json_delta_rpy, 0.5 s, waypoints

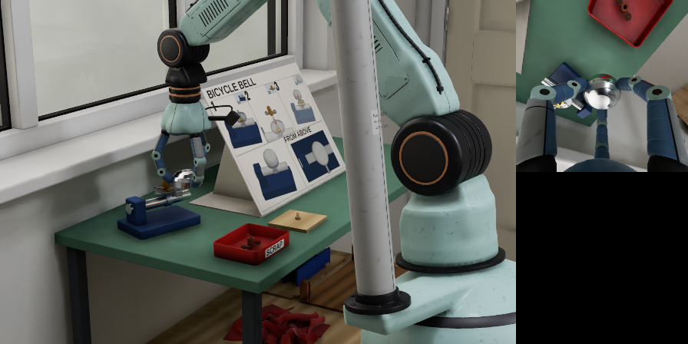R 487 119 137, 0 0 -100, -37 93 0, 51, tips 0 -33 146, 29 17 146, -29 17 146. Camera -856 997 612, 76 -59 -28, -62 -79 -1

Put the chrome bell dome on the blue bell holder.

{"arm": {"position": {"x": 61.8, "y": -11.2, "z": 11.4}, "rotation": {"roll": -0.3, "pitch": -0.5, "yaw": 33.7}, "grip": 0.26, "thumb": {"thumb_x": 0.0, "thumb_y": 15.1, "thumb_z": -4.5}, "index": {"index_x": -19.6, "index_y": -10.3, "index_z": -7.8}, "middle": {"middle_x": 19.4, "middle_y": -10.6, "middle_z": -7.4}}}
